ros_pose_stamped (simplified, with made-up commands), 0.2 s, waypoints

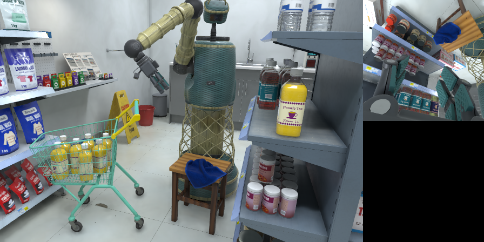R 772 -244 978, -9 62 -78, -99 -14 0, 66. Base. Camera 2030 -36 1195, -95 -9 -29, -10 99 2
pose: {position: {x: 0.7716, y: -0.2442, z: 0.9776}, orientation: {x: -0.712, y: 0.620, z: 0.251, w: 0.215}}
gripper: {position: 0.0658}
base: {forward: 0.0000, left: 0.0000, turn_left: 0.000}

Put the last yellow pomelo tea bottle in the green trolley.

pose: {position: {x: 0.8258, y: -0.1641, z: 1.0117}, orientation: {x: -0.611, y: 0.660, z: 0.295, w: 0.321}}
base: {forward: -0.0001, left: 0.0000, turn_left: 0.001}
